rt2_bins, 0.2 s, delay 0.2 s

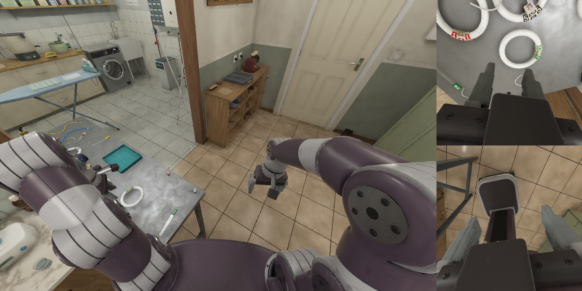R 315 -150 259, 0 0 -100, 0 -100 0, 94. L 311 496 163, 14 -3 -99, 84 54 10, 44. Base. Camera 22 6 785, 70 4 -71, 6 -100 0

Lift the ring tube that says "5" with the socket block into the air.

0 128 128 128 128 128 128 0 119 156 107 118 127 177 137 128 128 128
